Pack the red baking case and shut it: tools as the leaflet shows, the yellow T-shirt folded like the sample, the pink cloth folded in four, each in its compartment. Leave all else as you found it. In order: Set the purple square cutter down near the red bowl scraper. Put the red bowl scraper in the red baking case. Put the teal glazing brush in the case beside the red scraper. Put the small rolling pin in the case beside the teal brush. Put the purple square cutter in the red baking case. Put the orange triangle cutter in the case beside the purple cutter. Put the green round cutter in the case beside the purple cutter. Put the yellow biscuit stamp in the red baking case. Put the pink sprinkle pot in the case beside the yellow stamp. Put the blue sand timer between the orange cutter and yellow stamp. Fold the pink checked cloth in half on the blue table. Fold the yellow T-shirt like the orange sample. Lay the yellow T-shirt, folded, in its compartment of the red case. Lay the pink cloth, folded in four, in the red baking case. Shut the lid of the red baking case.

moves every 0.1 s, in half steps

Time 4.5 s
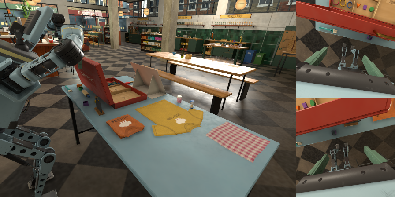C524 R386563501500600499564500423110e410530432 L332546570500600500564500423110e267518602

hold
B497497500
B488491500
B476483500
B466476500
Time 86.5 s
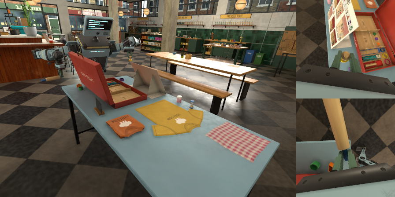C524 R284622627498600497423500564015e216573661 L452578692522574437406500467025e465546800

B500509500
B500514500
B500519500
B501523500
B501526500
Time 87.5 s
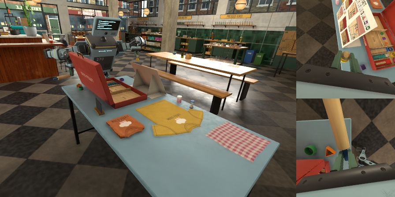C524 R305622643498600497423500564015e237573677 L473578709522574437406500467025e486546816

B500537500
B500536500
B501535500
B501533500
B500531500
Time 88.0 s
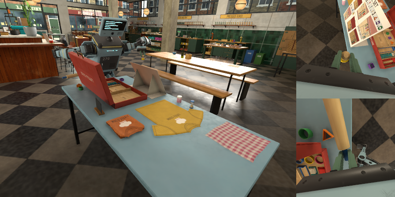C524 R321622655498600497423500564015e252573689 L489579721522574437406500467025e501546828

B500528500
B501525500
B501521500
B500517500
B500512500
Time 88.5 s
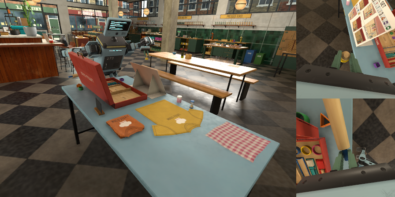C524 R331622663498600497423500564015e263573697 L499579729522574437406500467025e511546836

B500507500
hold
hold
hold
hold
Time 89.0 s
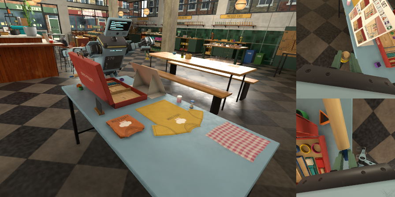C524 R332622664498600497423500564015e264573698 L500578730522574437406500467025e513546837

hold
R519500515
R540500531500502500500
R561498541500504500500
R576498545500504500500
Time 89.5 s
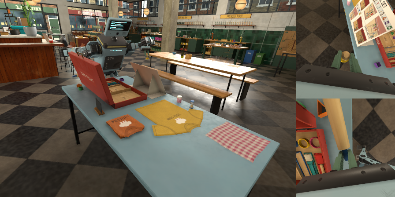C524 R340622670498600497424500566015e268570692 L500578730522574437406500467025e513546837

R582498544500504500500
R582498539500506500500
R581500531
R579500523499504498500e582464436 Le500500500
R572500515499506498500e579466447
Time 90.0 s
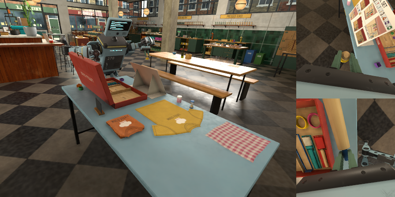C524 R362622679497600497427500569015e288561672 L500578730522574437406500467025e513546837

R570498510500506500500e580472453
R567500504502504499500e575478462
R567500495500504500500e576476469
R570502483500506500500
R576502473500506500500
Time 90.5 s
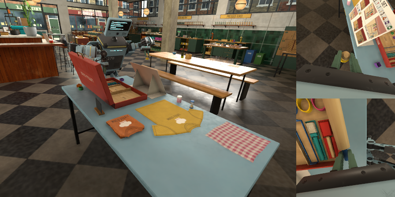C524 R381622679497600498431500573015e310555662 L500579730522574437406500467025e513546837

R579504465499506498500
R578506459497506499500
R575506453498504501500e575496489
R573506450499504498500e571496494
R569510450499504498500e563502495
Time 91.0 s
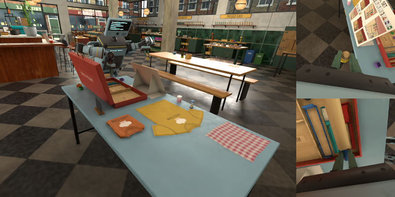C524 R402624667497600498435500576015e330553658 L500579730522574437406500467025e513546837

R562514449e559508497
R559520448e557510498
R553526449
R541522457
R528516470
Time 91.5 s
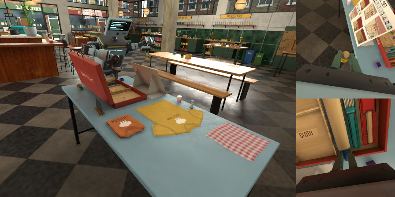C524 R418630654497600498436499577015e345557658 L500579730522574437406500467025e513546837

R512508485
R502502495498502501500
hold
hold
R500508500
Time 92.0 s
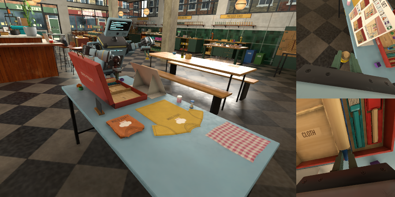C524 R419631652497600498437500577015e347558658 L500578730522574437406500467025e513546837

R502518499
R502528499
R500532500
R500526500
R500518500
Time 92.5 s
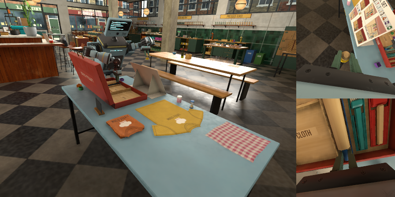C524 R420637652497600498437500577015e348562658 L500578730522574437406500467025e513546837

hold
R499502498
hold
hold
R500500500
R500502500
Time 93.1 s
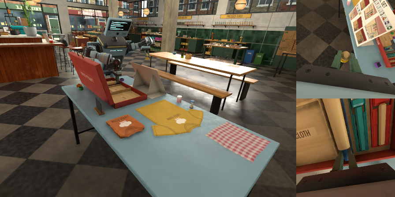C524 R420639652497600498437500577015e348562658 L500578730522574437406500467025e513546837

R500506500
R500508500500502500500
R500508500
R500508500
R500508500
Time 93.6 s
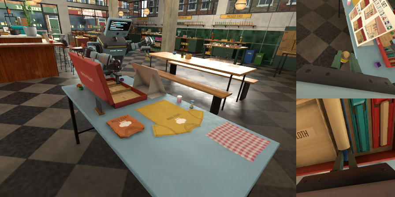C524 R420641652497600498437500578015e348564658 L500578730522574437406500467025e513546837

R498508501
R498508501
R500508500
R500506500
R500508500499500498500
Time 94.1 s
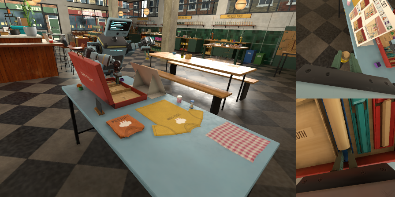C524 R420643652497600497437500578015e349565658 L500578730522574437406500467025e513546837

R500510500e500498500
R500500500500500500500
hold
hold
hold
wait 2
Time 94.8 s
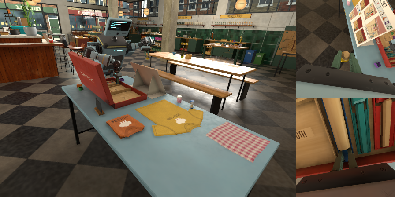C524 R419643652497600497437500578015e349564658 L500578730522574437406500467025e513546837

R500500500502500499510
R500500500502500499508
hold
hold
hold
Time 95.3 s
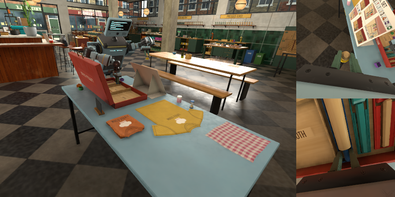C524 R419643652497600498437500578023e349564658 L500578730522574437406500467025e513546837

R500490500
R500476500500500500505
R498458501
R496448502
R496462502
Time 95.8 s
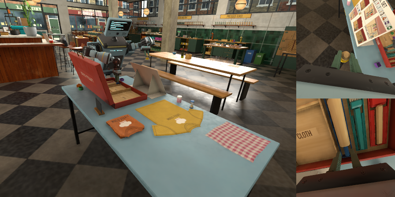C524 R419635652498600498437500578028e347560658 L500578730522574437406500467025e513546837

R499486503
hold
hold
R500494504498492501503
R500486513498484501506
